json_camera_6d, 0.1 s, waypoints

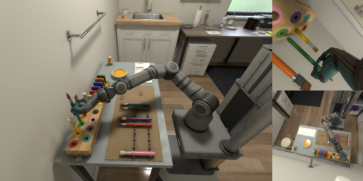R -270 67 525, -100 0 3, -2 65 -76, 2, tips 14 28 90, 15 47 92, 5 37 53. Base. Camera 577, 1 -75 -66
{"arm": {"position": [-0.270, 0.067, 0.525], "rotation": [0.021, 0.759, 0.650, -0.021, 0.651, -0.759], "gripper": 0.002, "thumb": [0.014, 0.028, 0.090], "index": [0.015, 0.047, 0.092], "middle": [0.005, 0.037, 0.053]}, "base": [0.000, 0.000, 0.000]}

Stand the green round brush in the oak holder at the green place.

{"arm": {"position": [-0.270, 0.068, 0.527], "rotation": [0.023, 0.760, 0.649, -0.022, 0.650, -0.760], "gripper": 0.000, "thumb": [0.015, 0.034, 0.087], "index": [0.016, 0.041, 0.088], "middle": [0.005, 0.038, 0.053]}, "base": [0.000, 0.001, 0.000]}
